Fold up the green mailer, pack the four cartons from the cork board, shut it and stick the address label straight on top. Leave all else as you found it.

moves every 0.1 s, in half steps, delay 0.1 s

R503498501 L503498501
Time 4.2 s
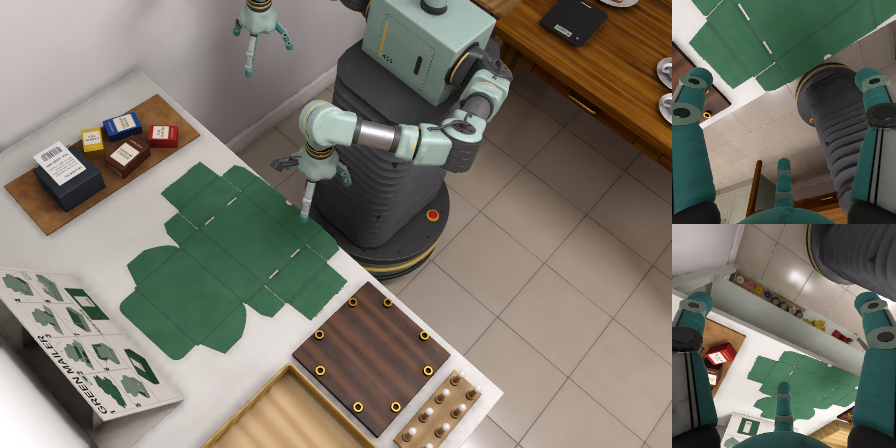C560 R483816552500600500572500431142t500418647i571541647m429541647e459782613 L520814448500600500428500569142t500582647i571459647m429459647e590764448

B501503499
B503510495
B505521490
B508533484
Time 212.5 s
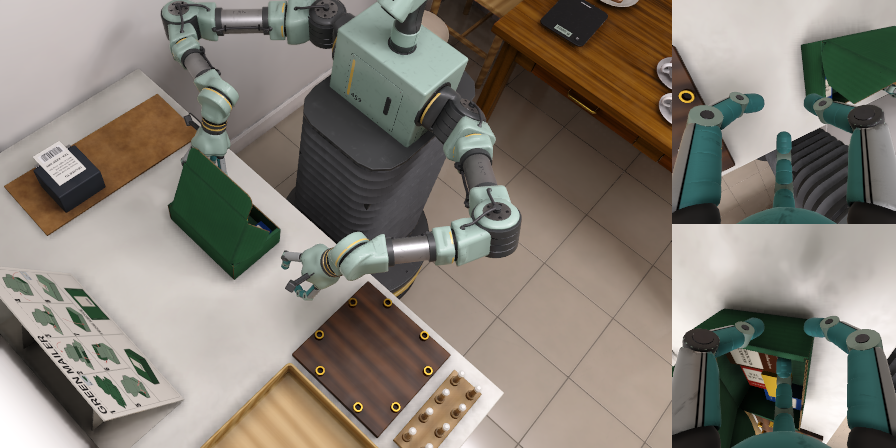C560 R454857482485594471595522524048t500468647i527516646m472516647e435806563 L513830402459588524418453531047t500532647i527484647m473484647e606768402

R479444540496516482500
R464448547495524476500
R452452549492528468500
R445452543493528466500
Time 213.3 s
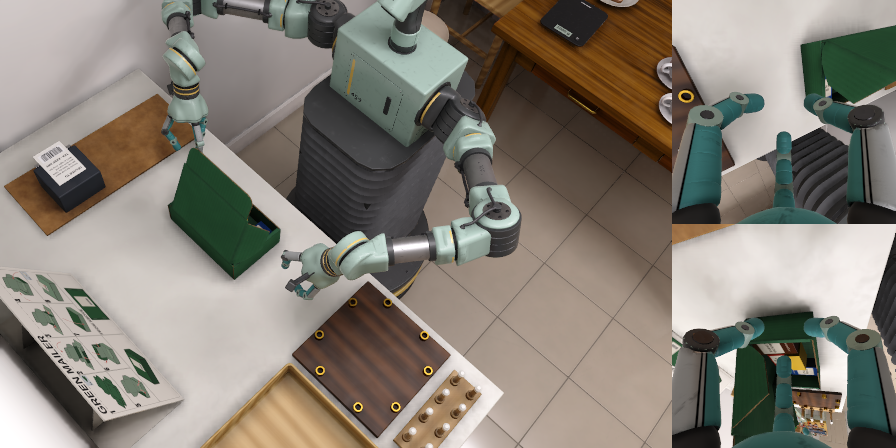C560 R443841492504594467600497504048t500468647i527516646m472516647e436799580 L513830402459588524418453531047t500532647i527484647m473484647e606768402

R424438425487490458500
R427440419488486459500
R446454439490488469500
R471470465
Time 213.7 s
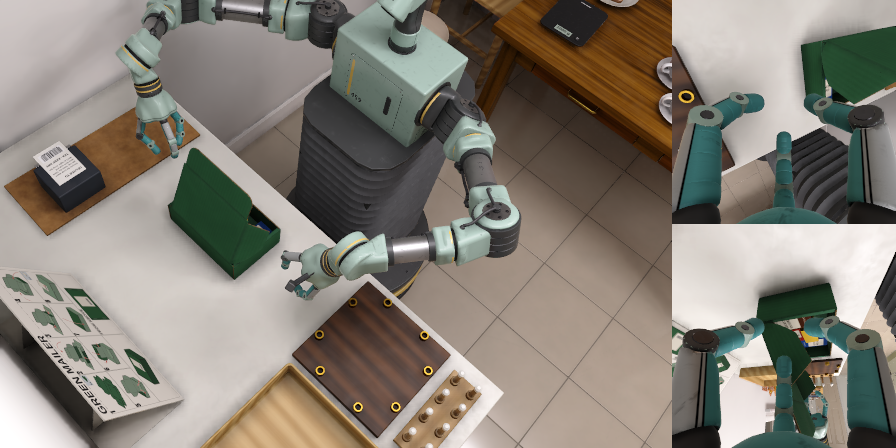C560 R431832482527589462596475508048t500468647i527516646m472516647e434798569 L513830402459588524417453531047t500532647i527484647m473484647e606768402

hold
hold
R501496502
hold
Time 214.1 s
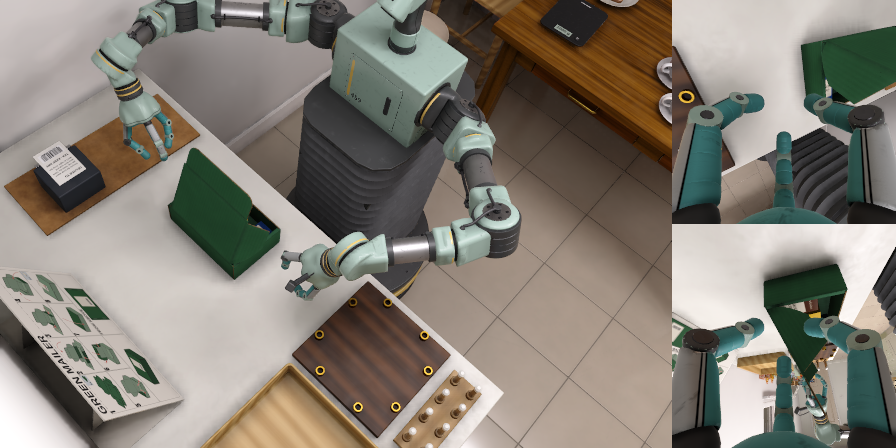C560 R428828477535585461594468512048t500468647i527516646m472516647e434797563 L513830402459588524418453531047t500532647i527484647m473484647e607768402

hold
Le497522493
Le499540487
Le501554484
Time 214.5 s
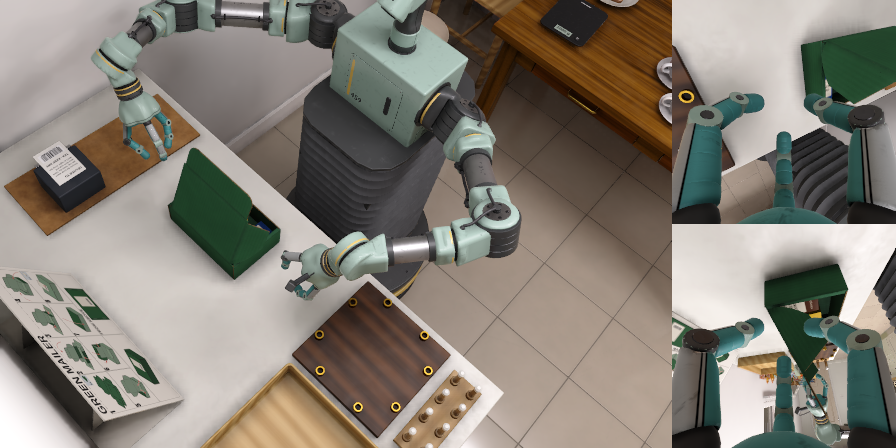C560 R428828477534585461594468512048t500468647i527516646m472516647e434797563 L513830402459588524418453531047t500532647i527484647m473484647e606768402

Le500556485
L503498501e498560486
Le499560487
Le492560488
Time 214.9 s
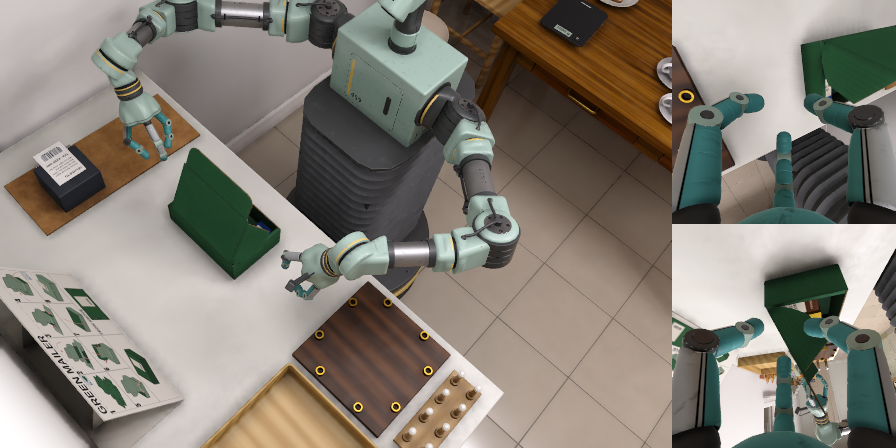C560 R428828477534585461594468512048t500468647i527516646m472516647e434797563 L513830402459588524418453531047t500532647i527484647m473484647e607776400

Le493560490
Le490558492
Le490558493
hold
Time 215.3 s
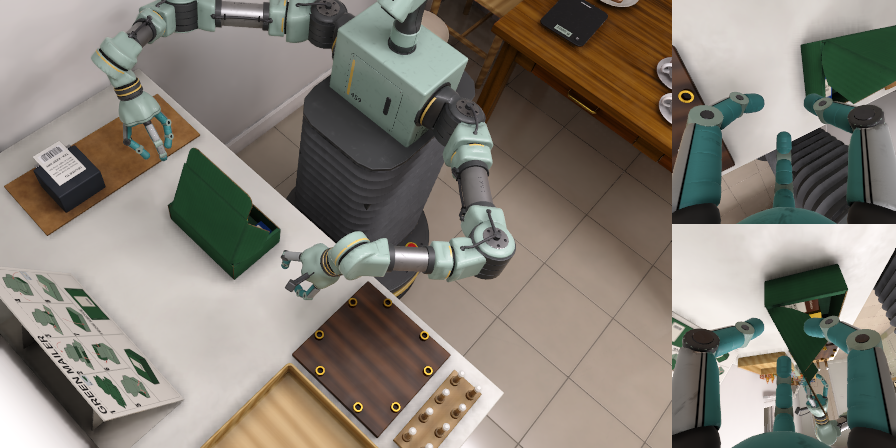C560 R428828477534585461594468512048t500468647i527516646m472516647e434797563 L513830402459588524418453531047t500532647i527484647m473484647e607785398

hold
hold
hold
hold
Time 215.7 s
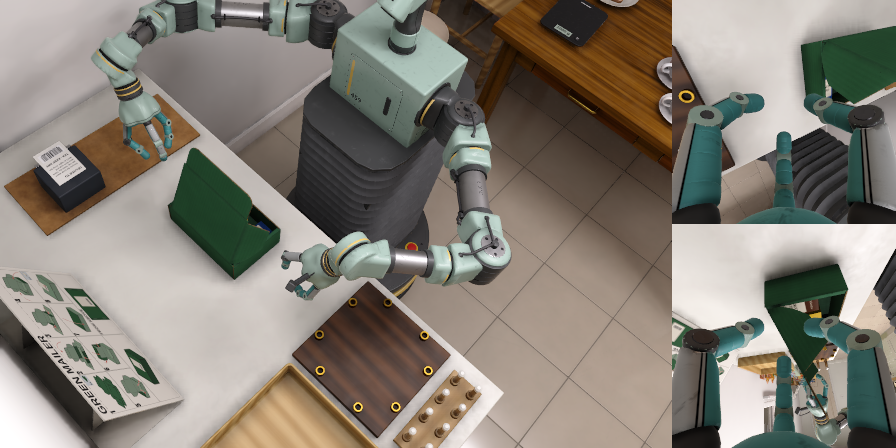C560 R428828477534585461594468512048t500468647i527516646m472516647e434797563 L513830402459588524418453531047t500532647i527484647m473484647e607790398

R508498494497502499500 L472496521503504505500
R516500486494502496500 L444496541505508511500
R522500481490502493500 L419496557509514514500
R525502478490502492500 L408496564509514516500
R525500478488500492500 L407496565510516517500
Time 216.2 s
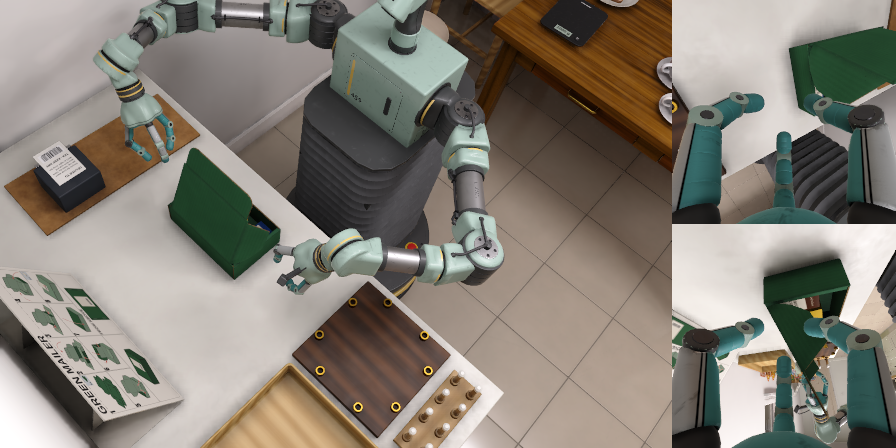C560 R429828475535584459593467512048t500468647i527516646m472516647e434798563 L507829406456586527421449533047t500532647i527484647m473484647e602791398

R527500477488500492500 L409496566510514517500
R532500474488500492500 L426496558509512516500
R538498472490498493500 L444496550507508515500
R541498470490498493500 L458496543506506513500
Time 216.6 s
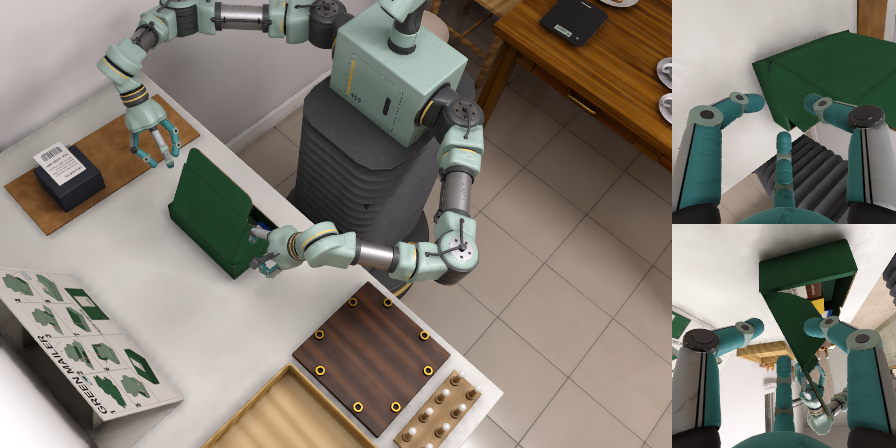C560 R433829471539580454592464514048t500468647i527516646m472516647e434800562 L492829416452580536428441536047t500532647i527484647m473484647e590795399

R542498467490496493500 L466498540506504513500
R542498467490496493500 L467498539508504512500
R541500470490496493500 L469500538507504510500
R534504482491496495500 L482504533502504510500
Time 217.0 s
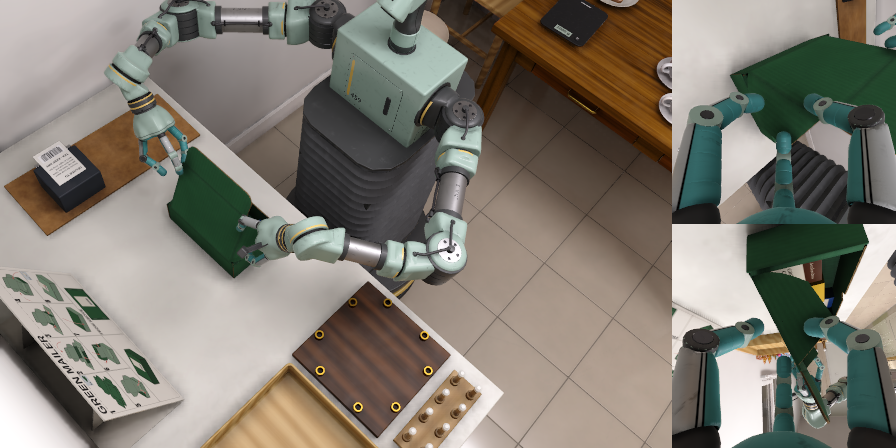C560 R439829466542576451590461518048t500468647i528516646m472516647e434803560 L486829423448576540433435536047t500532647i527484647m473484647e586798400

R527508496491498500500 L496508526
R521512508493498503500i499501501 L507512521494502507500m500502500
R518514511494498505500 L512516516494502507500
R517516512494500507500 L514518516494502507500
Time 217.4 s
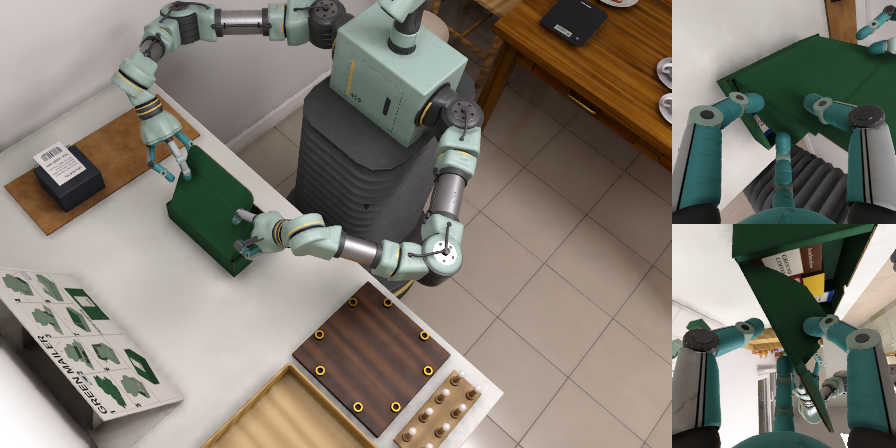C560 R443830464544573448590461521048t500468647i528515646m472516647e435806561 L483830427446573541436432537048t500532647i527484647m473483647e585800400

R514520511494500507500 L512520512494500505500m500502500
R512520512 L512520512495498504500
R511518510495502504500i499501500e502510519 L512520512495498504500m499502500
R510514508i499501500
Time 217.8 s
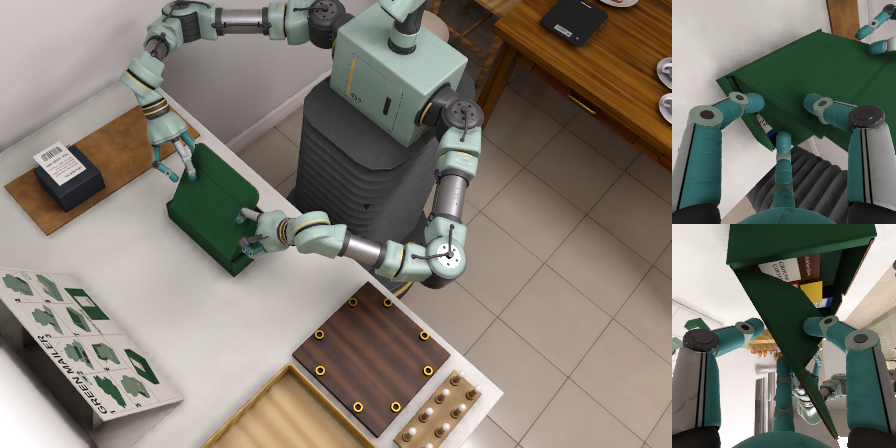C560 R445833466542573446591465522048t500468647i528516647m472516647e435808565 L485833429444573539439431539047t500532647i527484647m473484647e587803399

Rm501499499
R503502503 L503502503
hold
Rm501500500
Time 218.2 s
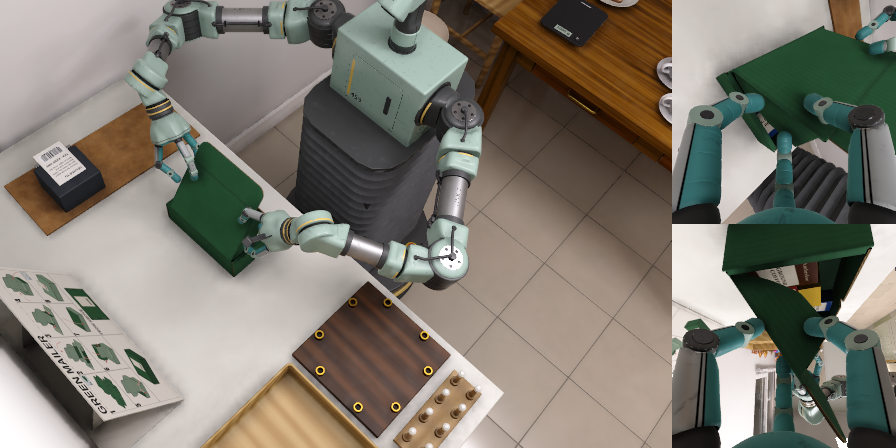C560 R446835467541573445591466522047t500468647i527516647m472515646e435809567 L486835430442573538439431540047t500532647i527484647m473485646e589804399

hold
R503498501i499500499 Lm499500501
R502504508498500501500 L505506506498498501500
R502512514497498503500 L510512513496496502500
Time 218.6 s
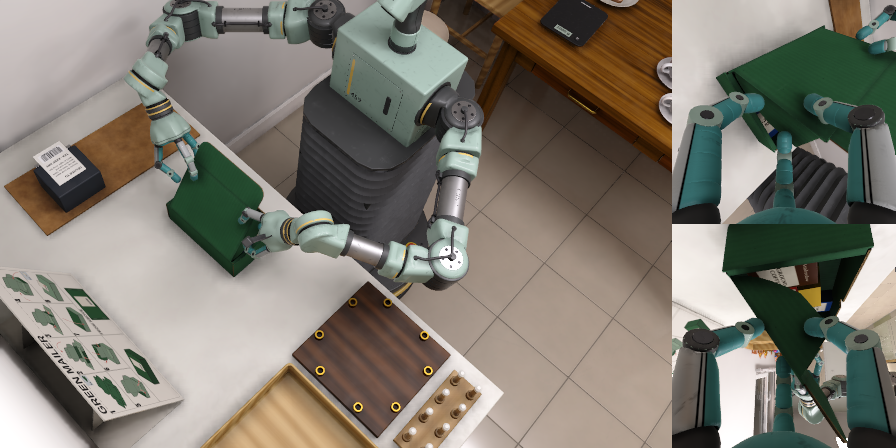C560 R446835467541573445591466522047t500468647i528516647m472515647e435809567 L486835430442573538439431540047t500532647i527484647m473485647e589804399

R502518519495498504500m501501500 L513520518495494504500m499500500
R503522521494500507500 L514522520494492505500
R505524520491504509500m502500500 L515524517491492509500
R507526519490506511500m502500500 L514524516487492510500
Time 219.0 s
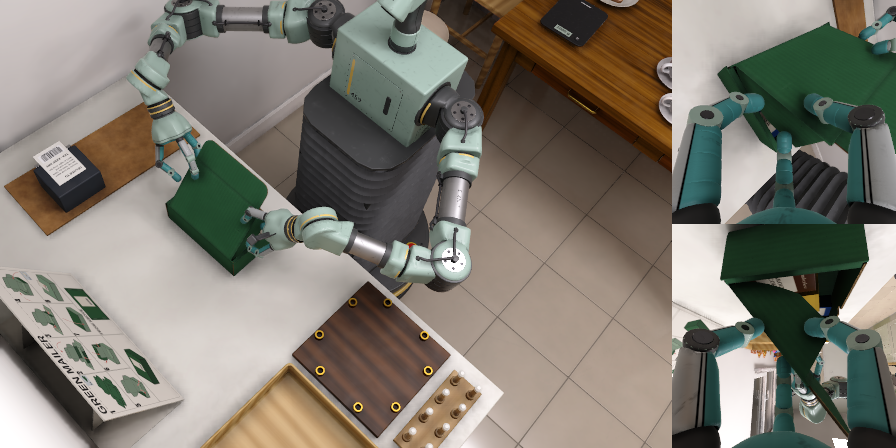C560 R446838470539572443592468523048t500468647i527516646m472516647e435810570 L487838432440573534439431540047t500532647i527484647m473485647e591806399

R508526516487506515500i499500500 L515526513485492511500m499500500
R509524514487506515500 L512524512484492512500
R509518509490506511500m503499499 L509518509489494509500
hold
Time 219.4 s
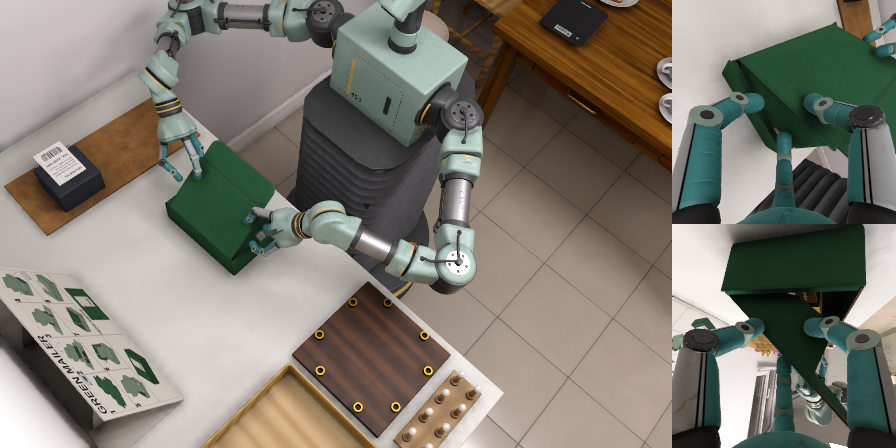C560 R447842472532571437595476522048t500468647i527516646m472516647e437813577 L489843434435571526442431543047t500532647i527484647m472484647e595808399

R503502503497502503500 L503502503
R503500501m503499499
Ri499500501
Rm504499500
R503498501501500502500 L503498501497500499500
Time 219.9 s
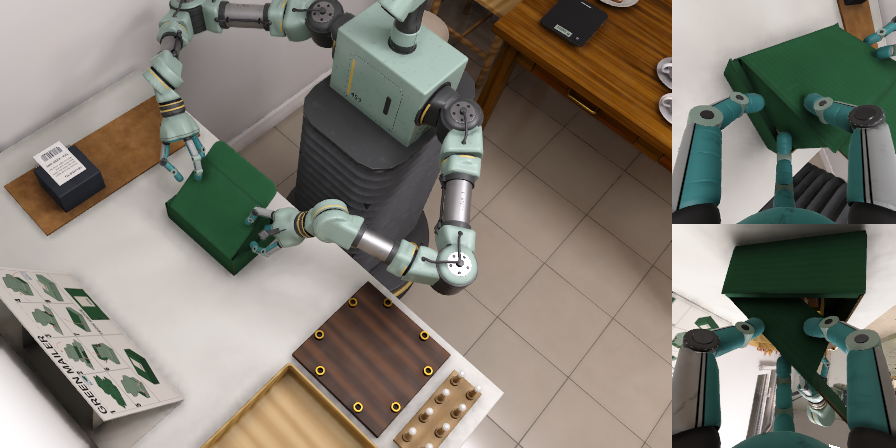C560 R447843472530570436595479521047t500468647i527516647m472516647e437814579 L489844434433570524442431543048t500532647i527484647m472484647e596809399

R502500499508496507500 L501498502494502492500
R500500500517492514500m504499499 L502498504488504484500m501500500
R500500500524490520500 L500498504482506475500m501500500
R498500501526490523500 L502500504480506472500
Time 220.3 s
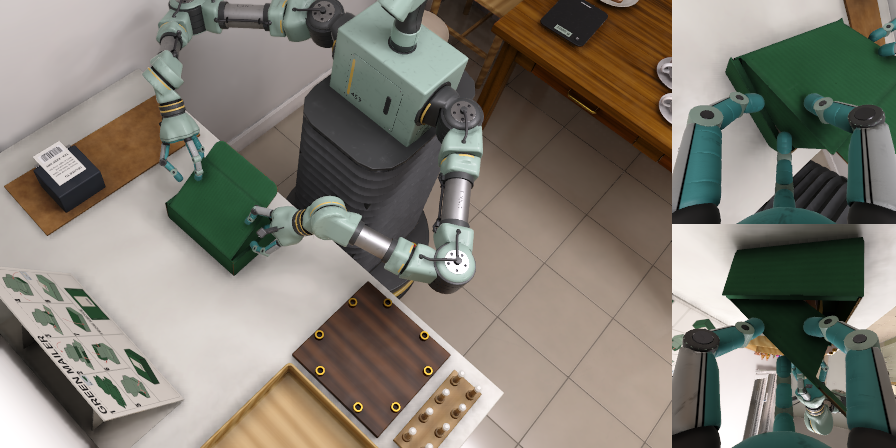C560 R447844473529574440596481522047t500468647i527516647m472516647e437813578 L490844434437574522440435546047t500532647i527484647m472484647e594808399

R498500501519492518500i499500499 L502498504484506479500
R501500502512496512500
hold
Ri501500500 L503498501499500498500
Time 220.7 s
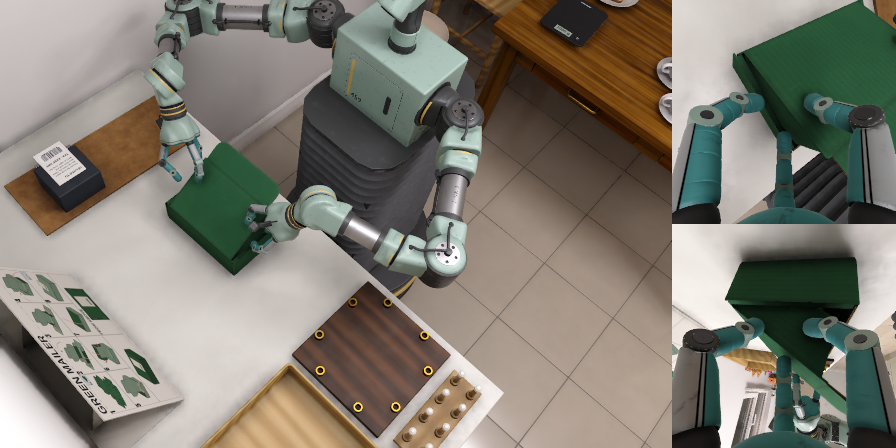C560 R446844473524582448596488525046t500468647i526515646m473516647e436810572 L490844434446582518435446553047t500532647i527484647m473485647e587801399

R503498501
Rm504500499 L500498500
hold
hold
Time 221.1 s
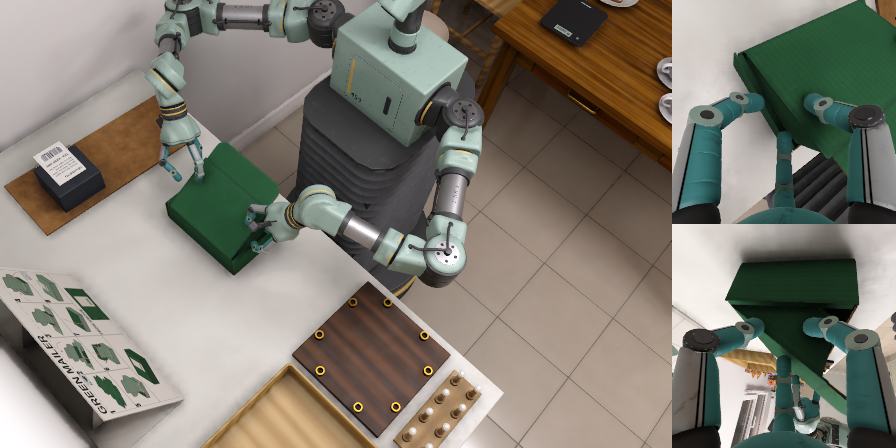C560 R446844473523583449596488524046t500468647i527515646m473516647e436810572 L490844434447583517434446553047t500532647i527484647m473485647e587800399

R506506504512500508500 L503504507495500489500
R510512508522498514500 L505510511487502477500
R513518509533498520500 L507516515482502466500
R513520509537498523500m503499499 L506518513480502461500
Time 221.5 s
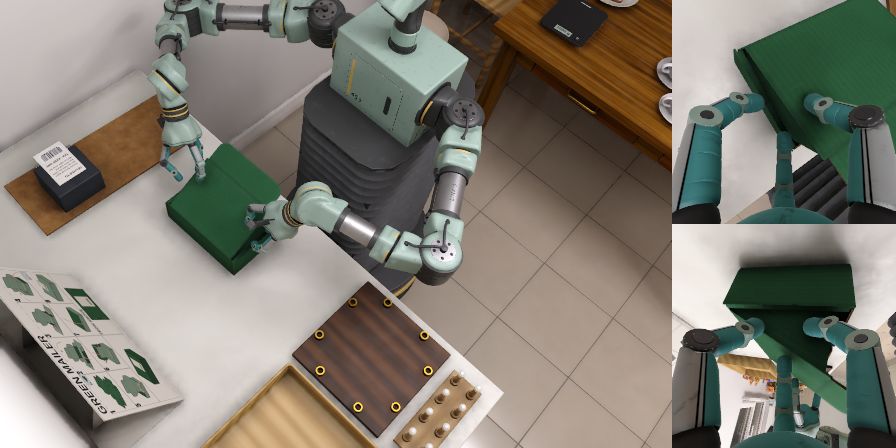C560 R447845474520587454597490524046t500468647i527515646m473516646e435809570 L490845435452587515431452555047t500532647i527484647m473485647e585799400

R512520508540498524500 L505520511481502458500
R511520506540498525500m502499499 L505520511483502457500
R510520502541498523500 L502520510483502457500
R510528502541498523500m503501501 L502526510484502457500
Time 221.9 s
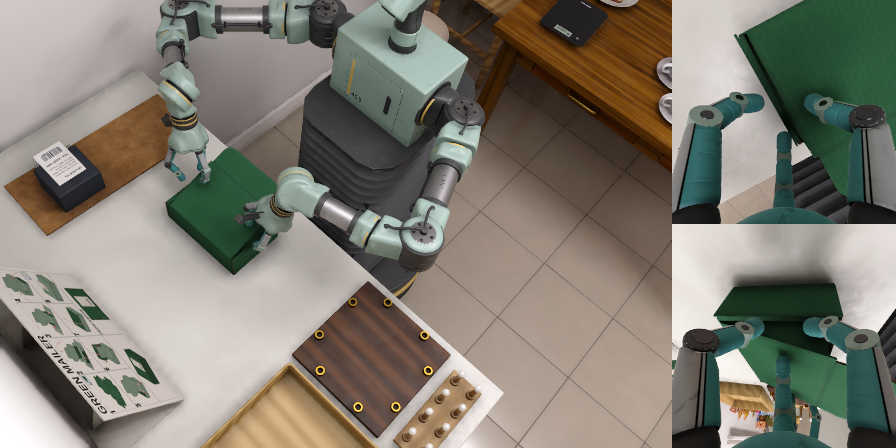C560 R448848475510596472597497524046t500468647i527515646m472514645e434803562 L491848436471596506424473559047t500532647i527484647m473485647e573791403

R504530500534498515500 L501530506489502466500
Rm503504504 L504532505493502475500t500498501
R497532503 L506536504t500498501
Rm502506506
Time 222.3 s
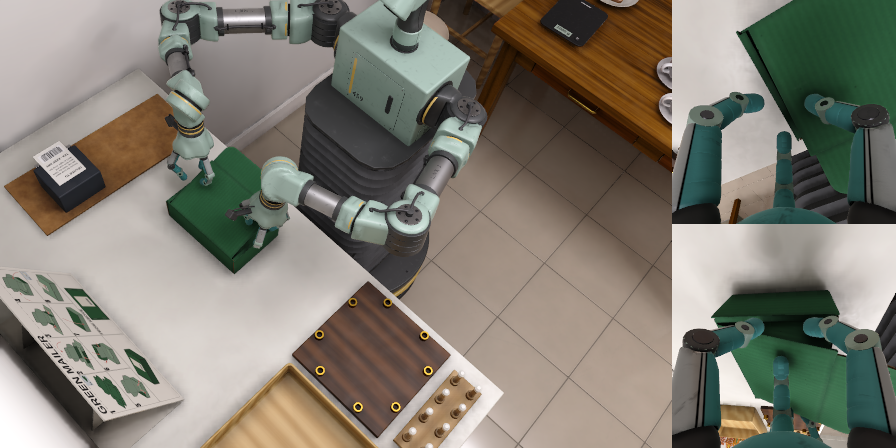C560 R449847475503599485597501524045t500468647i527515646m473511642e435798552 L491847437484599502422486561047t500532646i527484647m473485647e564785408

R498534505508500503500m502507506
Rm501508507 L508536503t500498502
Rm501509507
R497532508m500510507 L508534503
R494524507m500511507 L503524503t500498502
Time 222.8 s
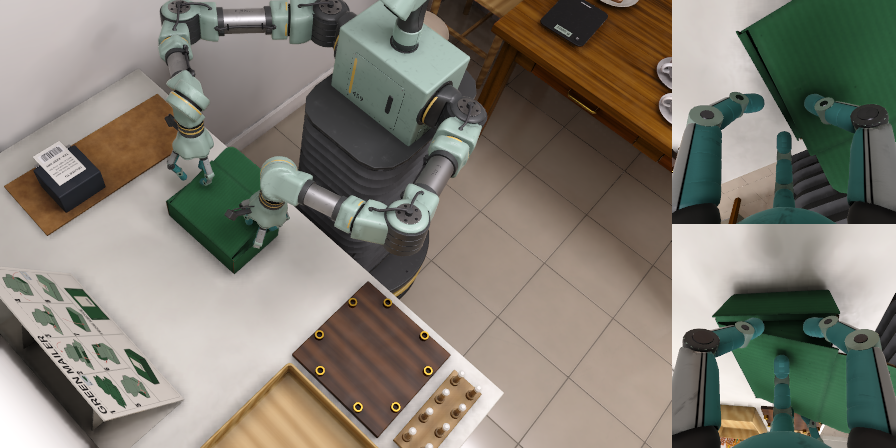C560 R449847475503599485597501524044t500468647i527515646m474512644e435798551 L491847437484599502422486561047t500532646i527484647m473485647e564785408

R494512505507500501500m499512507 L501512502498500490500
R491500504504500500500m499512506 L498500501499500494500t500498502
R489492501501500497500m499512505 L497490497502500499500t500498502
R488482499494500492500 L496478491505500506500
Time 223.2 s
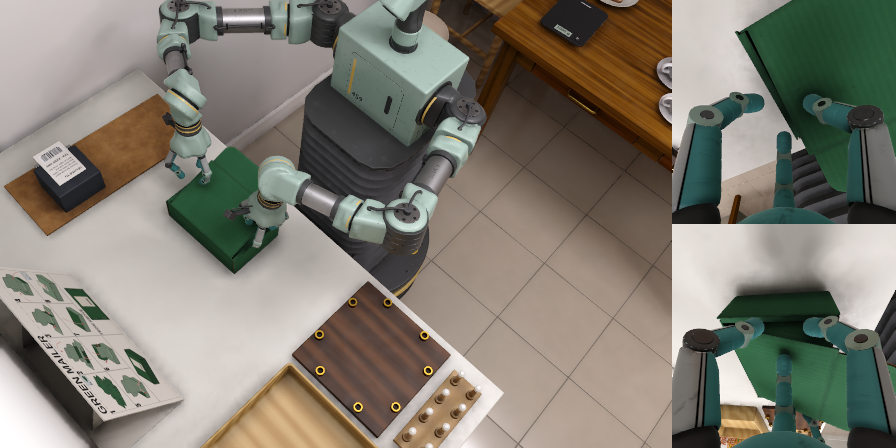C560 R447846475503599485597500524047t500468647i527515646m473517648e435797552 L490846437485599503422487561046t500530647i527484647m473485647e563784409

R489472494489500485500m499508502 L495468485511500515500t500500501
R485462491485500483500m500505500 L493458481515498517500t500501499
R482456489485500483500m501502499 L494456477517498518500t500502499
R479456483488500484500m501500498 L490458474517500514500t500502499
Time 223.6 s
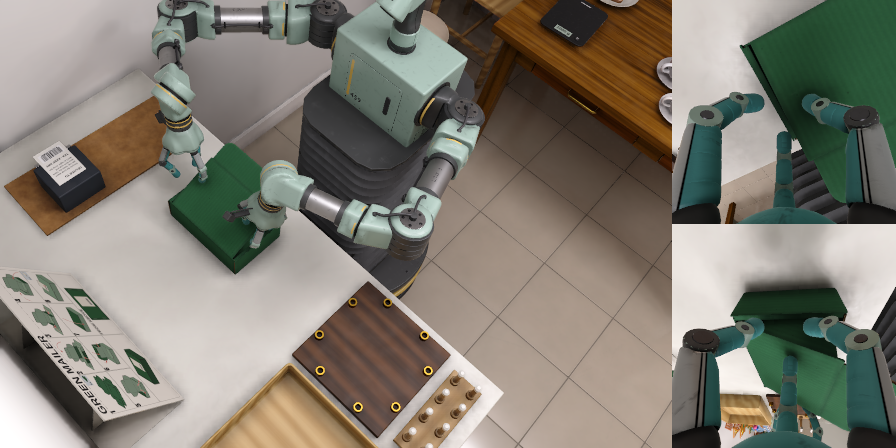C560 R445842474511597480597494524050t500468647i527515646m473526650e435797554 L489842435479597508422478559046t500530648i527484647m473485647e567784407

R476460480491500484500m501497498 L487460471516500510500t500501499
R482472484494500487500m501496498 L490472478
Rm499492498 L494482487506500504500
Rm498493498
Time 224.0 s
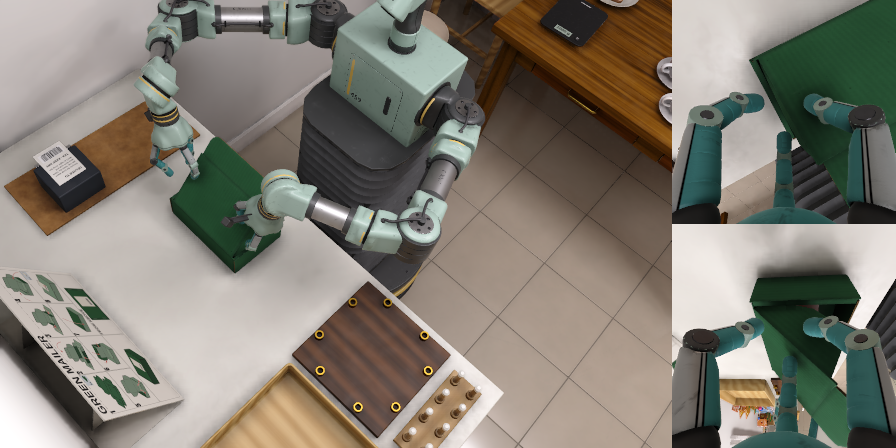C560 R442837471519595476596487524048t500468647i527515646m475522648e435796554 L486837431474595516424470557047t500531647i527484647m473485647e570785405

hold
R503496501
Rm500499500
R499496498 L506498495t500504500i504498500m496498500
R485492487 L531498472t500513500i511494500m489493500
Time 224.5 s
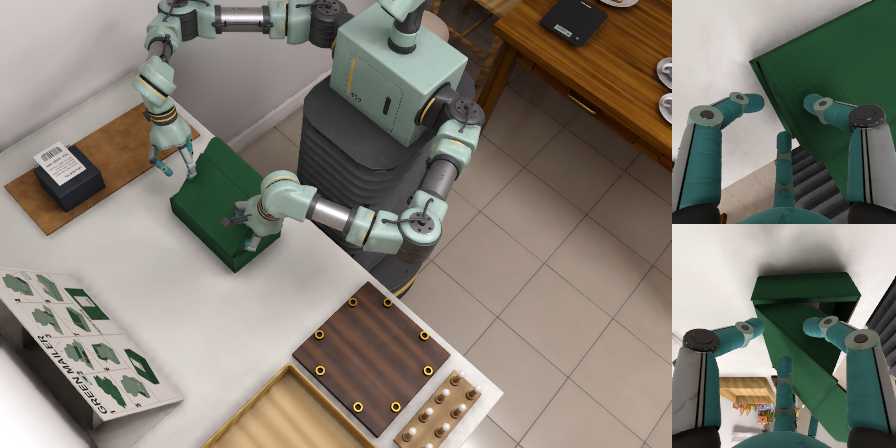C560 R441836471520595475596487524047t500468647i527515646m473516646e435796554 L486836431473595517424469557047t500531646i527484647m473485647e571785405

R470488474501498502500t500496500i504503500m496502500 L561498446t500520500i517490500m482490500
R466490459501494502500t500487500i511507500m489506500 L584500435497504499500t500517500i516491500m484491500
R476496447502488504500t500486500i512507500m488507500 L595504443496508500500t500510500
R492508440502480504500 L593510477488518499500
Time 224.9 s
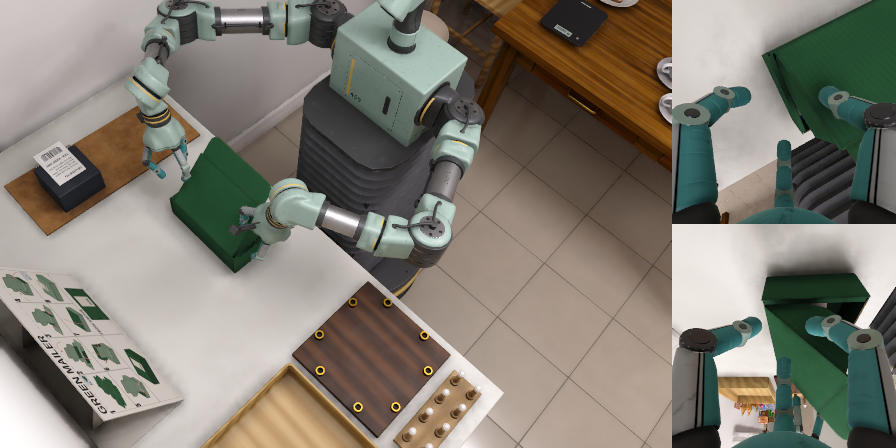C560 R438835468520595476596487525056t500463647i531518647m469518647e435795550 L492836425473595516424469557082t500550647i542476647m458476647e578785403

R506518438501474506500 L585516513483524497500
R516524435501468506500t500499500 L579520547478532495500
R521526435501466506500 L576524569475538494500
R525526434501466506500 L575526578473540495500
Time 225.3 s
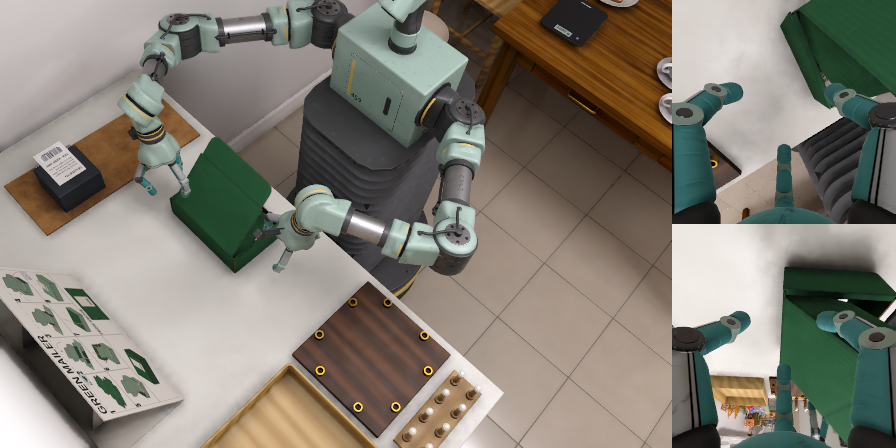C560 R437838458520596479592489537075t500454647i539523646m461523647e438796539 L506838424476596512431474567091t500554647i547473647m453473647e589784400

R525526434502466508500 L573526581473542495500
R525526431502466508500 L567526584472540493500
R524526432502464508500 L556528589472540493500
R525528434501466506500 L534530597471538494500
